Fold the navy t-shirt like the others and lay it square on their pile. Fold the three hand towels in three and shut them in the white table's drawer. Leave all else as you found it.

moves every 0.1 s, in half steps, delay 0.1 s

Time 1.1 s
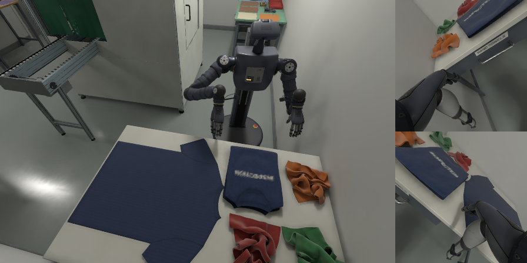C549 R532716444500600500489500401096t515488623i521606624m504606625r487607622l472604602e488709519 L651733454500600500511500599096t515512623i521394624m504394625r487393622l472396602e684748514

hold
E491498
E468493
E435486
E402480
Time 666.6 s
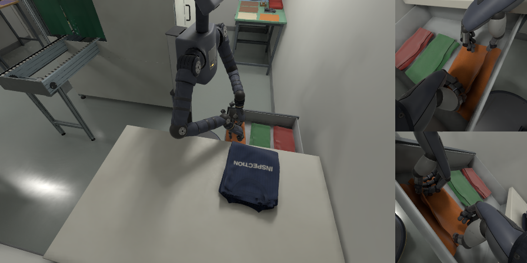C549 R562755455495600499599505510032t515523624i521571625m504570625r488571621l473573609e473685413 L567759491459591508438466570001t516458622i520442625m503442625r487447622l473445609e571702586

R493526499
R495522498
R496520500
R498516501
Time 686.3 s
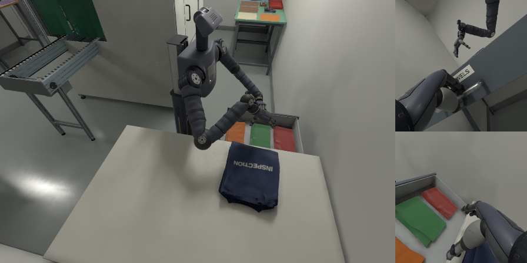C549 R594707441509600499599491492096t515487623i521605624m504606626r487607622l472603603e505693400 L620763518486556418509583556006t515465625i521445626m504444626r488444622l472442609e580713608

Lt501491497i499506497m500502498r500504499l500506500
Lt502478491i499512495m500503497r501504498l501501500
Lt504467483i499517491m501505495r501505498l501502499
Lt504467483m501505497l501502499
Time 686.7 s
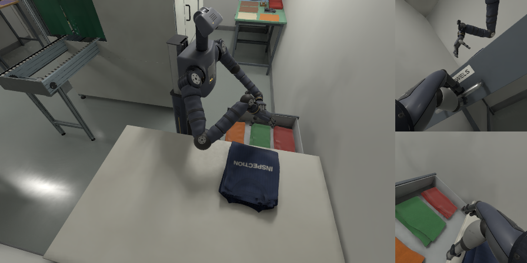C549 R594707440509600499599491492096t515487623i521605624m504606626r487607622l472603603e505693400 L620763518487556418509583556000t515464625i521450626m504449624r487447622l472447610e580713608

Lt504469485i499515492
Li501514493l502504499
Lt504471486r500505498
hold
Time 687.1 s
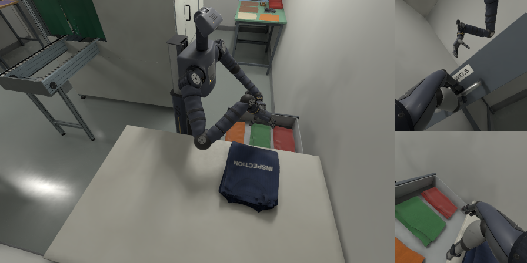C549 R594707440509600499599491492096t515487623i521605624m504606626r487607622l472603603e505693400 L620763518487556418510583556000t515461623i521451624m505451623r488447622l472445610e580713608

hold
L500496500
L498496496t504471486i499513494r501506498
L499496492
L498496486
L495496478
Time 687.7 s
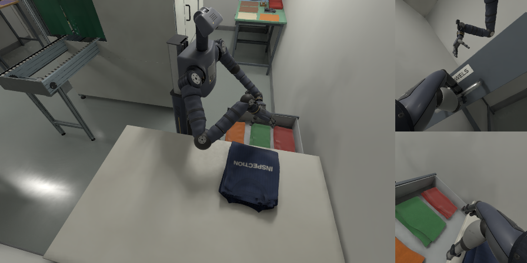C549 R594707441509600499599491492096t515487623i521605624m504606626r487607622l472603603e505693400 L620763517487556418510583556000t514462623i517451624m505451623r487449622l472445610e580713608

L495496474
L493496470
L492496468m500502499r501506497
L492496464
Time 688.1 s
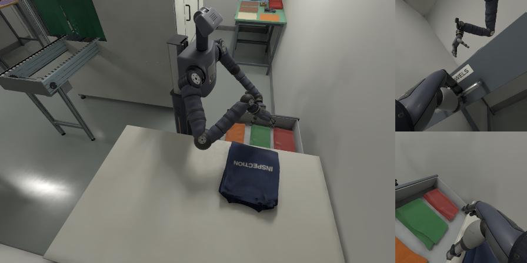C549 R594707441509600499599491492096t515487623i521605624m504606626r487607622l472603603e505693400 L618763513487556418510583556000t514462623i517451624m505451623r487449622l472445610e580714607

L490496458
L488496455
L489496452
L488496450
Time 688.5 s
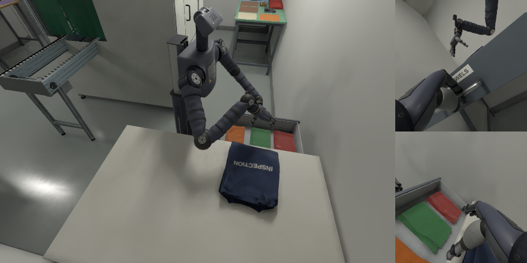C549 R594707441509600499599491492096t515487623i521605624m504606626r487607622l472603603e505693400 L617763506487556418510583556000t514462623i517451624m505451623r487449622l472445610e580716603

L488496449
L486496445
L485496443
L484496441
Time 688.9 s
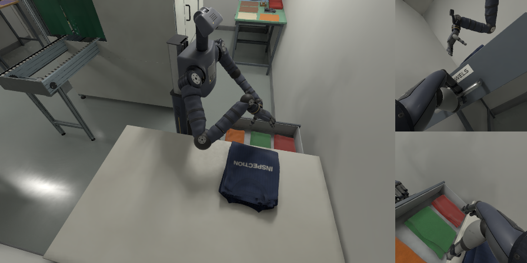C549 R594707441509600499599491492096t515487623i521605624m504606626r487607622l472603603e505693400 L614763495487556418510583555000t514462623i517451624m505451623r487449622l472445610e581718598

L484496441r502506497l501505498
L485496439
L485496437
L483496438
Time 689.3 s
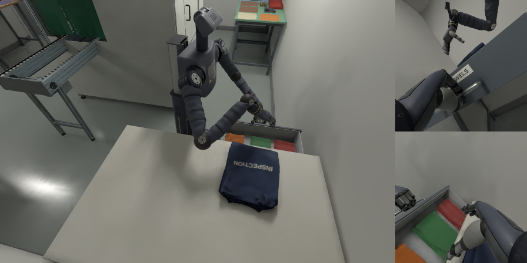C549 R594707441509600499599491492096t515487623i521605624m504606626r487607622l472603603e505693400 L611763483487556418510583555000t514462623i517451624m505451622r488449622l471446609e581720591

L483496438
L482496436
L482496436
L482496436
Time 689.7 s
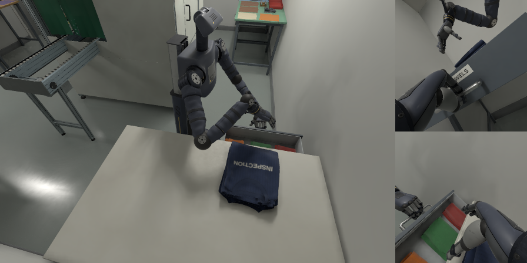C549 R594707441509600499599491492096t515487623i521605624m504606626r487607622l472603603e505693400 L608763471487556418510583555000t514462623i517452624m505452622r488450622l471446609e581721582

L483496438
L484496439t506472486i502514493m499500500r501505498l503505498
L484496439
L483496442l503505498
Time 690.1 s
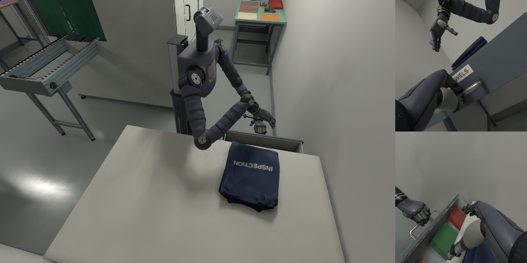C549 R594707441509600499599491492096t515487623i521605624m504606626r487607622l472603603e505693400 L605763459487556418510583555000t515462623i520452624m504451623r488450622l472445609e581722572

L482496445t505472487
L482496447l503504499
L483496448m501503498l501504499
L482496451
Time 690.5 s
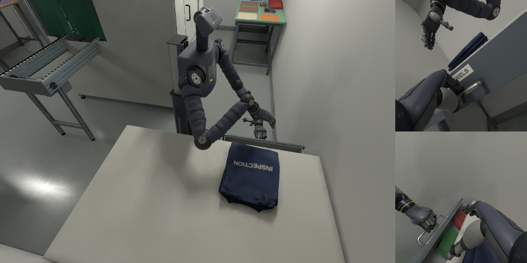C549 R594707441509600499599491492096t515487623i521605624m504606626r487607622l472603603e505693400 L603763448487556418510583556000t515461623i521453624m504451623r488450622l473445609e580722563

L484496455m500502499
L485496456l502505498
L486496460
L485496463r500505497l503505498
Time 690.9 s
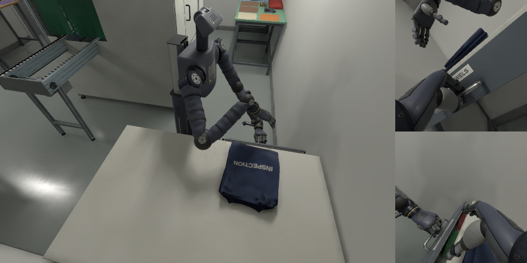C549 R594707441509600499599491492096t515487623i521605624m504606626r487607622l472603603e505693400 L601763440487556418510583556000t515462623i521453624m504452622r488450622l472446609e579721554

L486496465i498514493l503504499
L487496466
L486494469t506471487i498515493m501502499
L488494473e501488473
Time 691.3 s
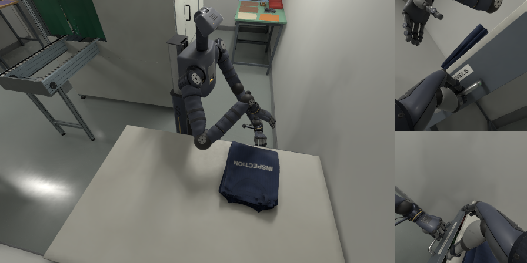C549 R594707441509600499599491492096t515487623i521605624m504606626r487607622l472603603e505693400 L599763434487556418510583556000t515461623i521453624m504453622r487451621l473445609e577719546

L489496476e504486476
L491496480m500503499r501504498
L491496484i498516492
L492496488
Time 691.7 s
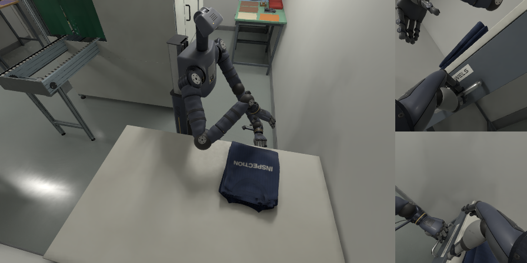C549 R594707441509600499599491492096t515487623i521605624m504606626r487607622l472603603e505693400 L598763430487556419510583556000t515462623i521453624m505454622r487451621l473445609e578716541

Lt507470486
Li498517491
hold
Ll502504498
L495496494i499516492
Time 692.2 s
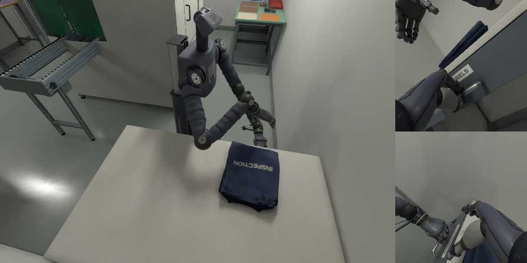C549 R594707441509600499599491492096t515487623i521605624m504606626r487607622l472603603e505693400 L598763429487556419510583556000t515462623i520453624m505454622r487451621l473445609e577716540

L493496490
L492496488e502490486
L492496488r501503499l502503499e505490487
L494496487e502492486
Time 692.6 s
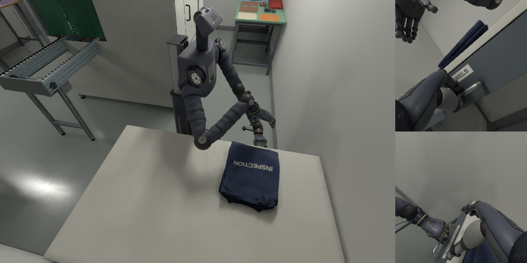C549 R594707441509600499599491492096t515487623i521605624m504606626r487607622l472603603e505693400 L597763428487557419510582556000t515462623i520453624m505454622r487451621l473445609e578715538

L495496489
L495496489t508470486
L495498489
L495498489i499517491
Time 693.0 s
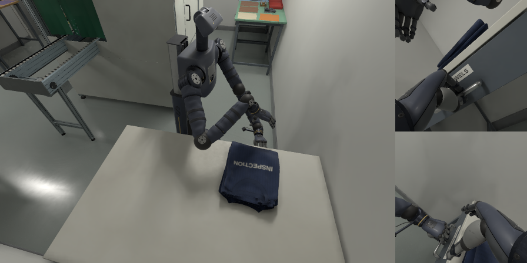C549 R594707441509600499599491492096t515487623i521605624m504606626r487607622l472603603e505693400 L597763427487556419510583556000t516462623i520453624m505454622r488451621l473445609e578714536

L493498490
L493498490i499518491
L496498491e502488484
L496498491i498518490e501488482
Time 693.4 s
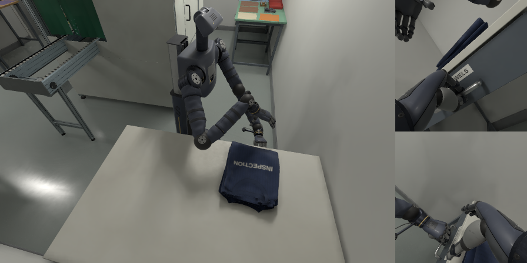C549 R594707441509600499599491492096t515487623i521605624m504606626r487607622l472603603e505693400 L597763425487556418509583556000t516462623i520453624m505454622r488452621l473445609e577713533

L496498491m500502499
hold
Li498519490
L496498495l502504498
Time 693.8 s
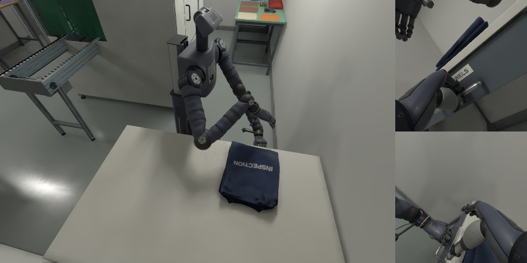C549 R594707441509600499599491492096t515487623i521605624m504606626r487607622l472603603e505693400 L597763424487556418509583556000t516462623i521453624m504455622r488452621l474445609e577711531

hold
Ll502503499
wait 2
Lt508470486e507494497
Ll501503499
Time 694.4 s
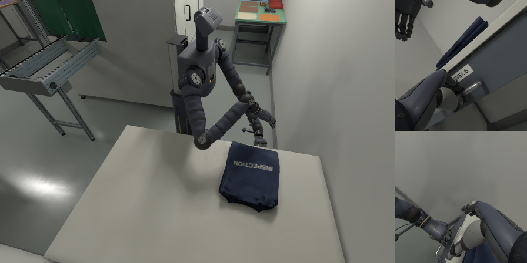C549 R594707441509600499599491492096t515487623i521605624m504606626r487607622l472603603e505693400 L597763424487556418509583556000t516462623i521453624m504455622r488452621l474445609e577711531

hold
hold
L495498494
hold
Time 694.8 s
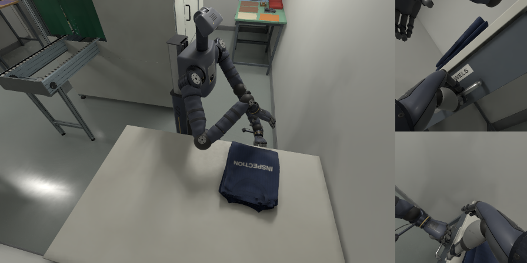C549 R594707441509600499599491492096t515487623i521605624m504606626r487607622l472603603e505693400 L597763424487556418509583556000t516462624i521453624m504455621r488452621l474445608e578710531

L494496492
L494496492
Li498520489
Lt509471487i498519490l502503499
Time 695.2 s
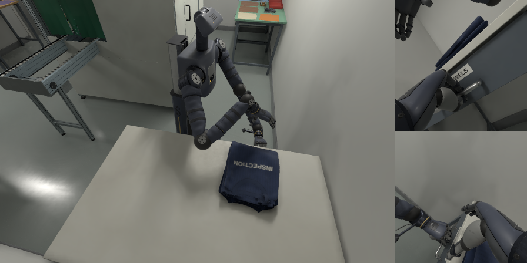C549 R594707441509600499599491492096t515487623i521605624m504606626r487607622l472603603e505693400 L597764424487557419509582556000t516461623i521453624m504455621r488453620l474445608e577709529

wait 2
Lt506479492i498514493l500502499
L496494495t502494498i499504498m500501500l500501500
L497496497t500501500i500499500m500499500r500499500l500499500
L497496499t500502499i500497500m500497500r500497500l500498500
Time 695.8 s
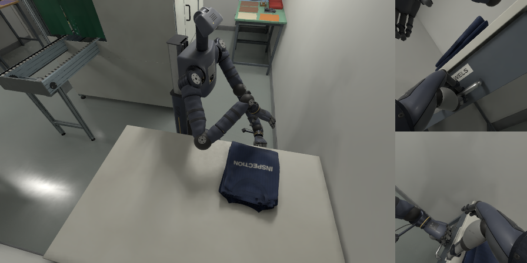C549 R594707441509600499599491492096t515487623i521605624m504606626r487607622l472603603e505693400 L597764424487556419509583556000t516463624i521452625m504456621r488454620l474445609e577709529

Lt500502499i500496500m500495500r500496500l501497500
Lt501503500i500495500m500494501r500494500l500495500
L499500503t500513500i500488500m500485502r499482501l499489501
Lt499520500i500483501m500481503r499479502l499484501
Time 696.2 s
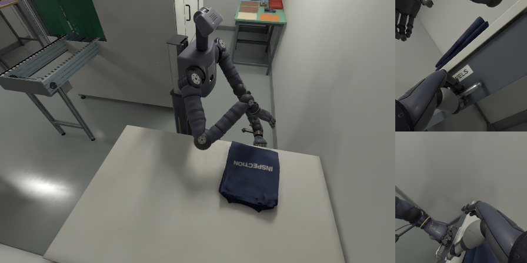C549 R594707440509600499599491492096t515487623i521605624m504606626r487607622l472603603e505693400 L596763424486556418509583555004t516467624i521447624m504449622r488448620l474440609e577710530

Lt499513500i500483501r500484501l499487500
Lt499503501i500489501m500489502r500492500
L499498498t500497501i500491501m499491502r500497500
Lt500497500i500491501m499492501
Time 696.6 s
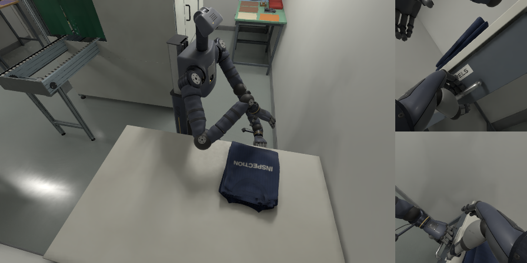C549 R594707441509600499599491492096t515487623i521605624m504606626r487607622l472603603e505693400 L597764425487556419509583556034t515481624i521433625m504432625r487428621l473426609e578710531

Li500491501m499493501
Li500491501m500494501
Li500491501m500494501
Li500491501
Li500491501
L495494494i500491501
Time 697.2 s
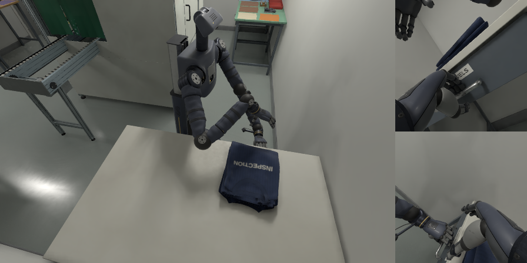C549 R594707441509600499599491492096t515487623i521605624m504606626r487607622l472603603e505693400 L597764425487557419509582556035t515479624i521430625m504427625r487427622l473425609e578710532

Li500490501
hold
L497494493
R498500501 L497492497i500490501
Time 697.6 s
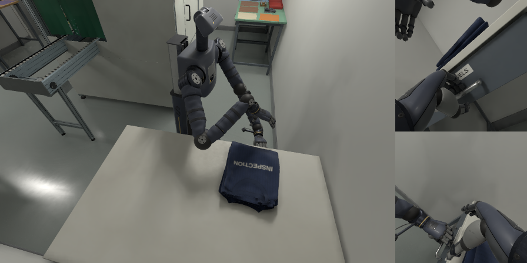C549 R594707441509600499599491492096t515487623i521605624m504606626r487607622l472603603e505693400 L597764425487557419509582556036t515479624i521429625m504427625r487427622l473425609e579711532

R499498503 L496488502m500497502
R500498504 L499486507i500490501
R502496505 L501484513m500500501
R501496506 L501484517i501495501m500503499
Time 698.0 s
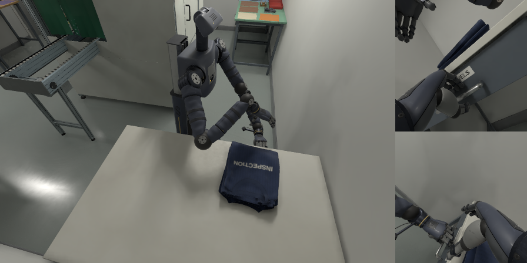C549 R594707441509600499599491492096t515487623i521605624m504606626r487607622l472603603e505693401 L597762426486556418509583556041t515479624i521423626m504424627r487427622l473425609e581712537

R501496508 L504486523i501501500
R500494511 L503484527i500507500m500503499
R501494513 L505480531i500508499
R502492514 L506478532
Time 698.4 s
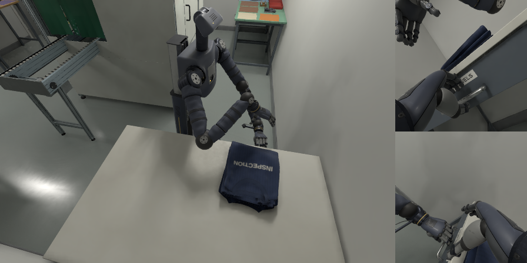C549 R595706443509600499599491492096t515487623i521605624m504606626r487607622l472603603e507693401 L597758431487556419509583556038t515479624i521424626m504427626r487427622l473425609e586713546

R502492514 L505478531
R500496511 L503486521
hold
hold
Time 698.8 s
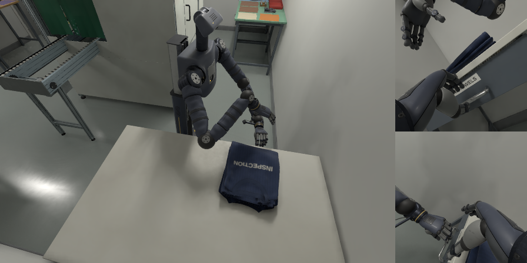C549 R595705446509600499599491492096t515487623i521605624m504606626r487607622l472603603e510694402 L598755437487556419509583556036t515479624i521427625m504428625r487427622l473425609e589713556

hold
R501496508 L502496519t500509500i500491500m500491500r500491500l500492500
R503492516500498500500 L507490539502498499500t500517500i500483500m500484500r500486501l500483500
R504492523 L510490550t500524500i499479500m500481500r500479500l499479497
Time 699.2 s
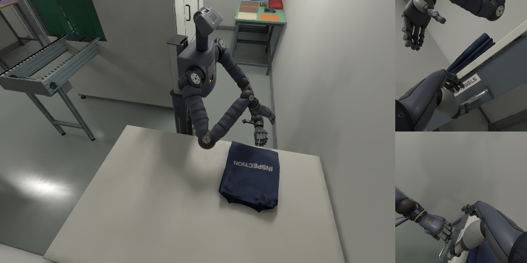C549 R595704447509600499599491492096t515487623i521605624m504606626r487607622l472603603e510694402 L599754439487557419509582556046t515483624i521422625m504422626r487422622l473420609e590713557

R504492523 L507488549503498501500t500523499i499478499m500477500r500475500l500481493
R503492521 L506490548503498501500t500516499m500481500r500481499l500488494
R503492521500498500500 L507488545502498499500t500509498
R503492521 L508490547502498499500t500504499i501496499l499495497
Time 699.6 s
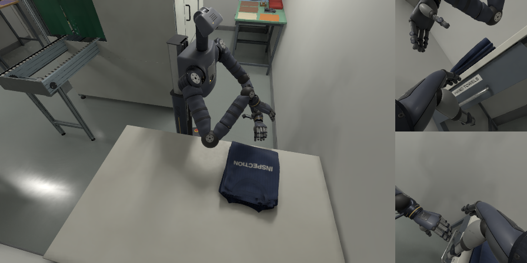C549 R596702451509600499599491493096t515487623i521605624m504606626r487607622l472603603e514694404 L600752449488558420508581558096t515510624i521397625m504396626r487395622l473400604e593713570

R503492521 L508490547500498500500
R503494521 L508490547500498500500
R503494521500498500500 L508490547502498499500i500499500
R503492521 L508488547503498501500
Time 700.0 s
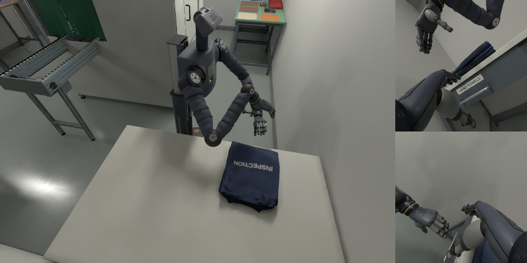C549 R597701456509600499599491494096t515487623i521605624m504606626r487607622l472603603e519694406 L602750459490559420507581558096t515513623i521394624m504394626r487394621l473399604e594711580

R503492521 L508490547503498501500
R504492523 L508490547502496499500
R503492521500498500500 L506490548
R503492521 L506490548502498499500
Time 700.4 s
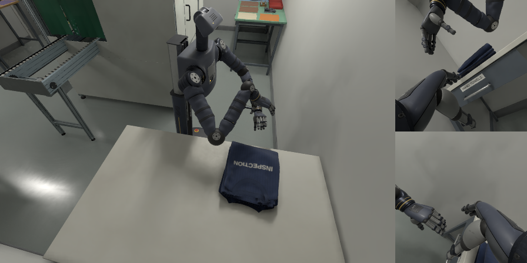C549 R597699460509600499599491495096t515487623i521605624m504606626r487607622l472603603e523694408 L604748469492560421506580560096t515513623i521394624m504394626r487394621l473399604e594709591

R503492521 L508488547503498501500
R503492521 L508490547503498501500
R502494519 L506490543
R501496513500498500500 L503494527500498500500
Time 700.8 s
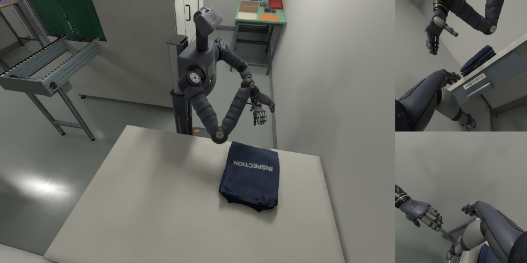C549 R598698464509600499600491496096t515487623i521605624m504606626r487607622l472603603e527694410 L606745480493562422505579562096t515513623i521394624m504394626r487394621l473398604e594705601

hold
hold
hold
hold
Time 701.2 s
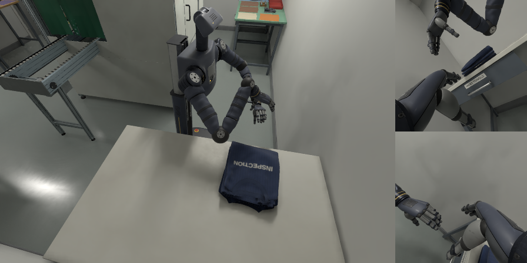C549 R598697465509600499600491496096t515487623i521605624m504606626r487607622l472603603e529694411 L606745482494562422504579562096t515513623i521394624m504394626r487394621l473398604e593704604

hold
hold
hold
hold
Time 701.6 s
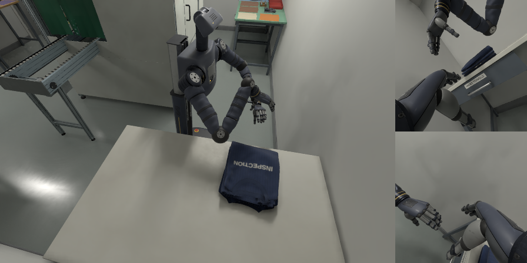C549 R598697465509600499600491496096t515487623i521605624m504606626r487607622l472603603e529694411 L606745482494562422504579562096t515513623i521394624m504394626r487394621l473398604e593704604

hold
hold
hold
hold
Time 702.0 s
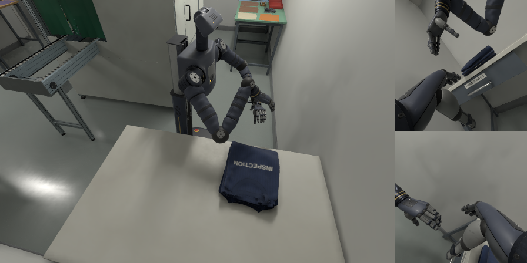C549 R598697465509600499600491496096t515487623i521605624m504606626r487607622l472603603e528694411 L606745482494562422504579562096t515513623i521394624m504394626r487394621l473398603e593704604

done
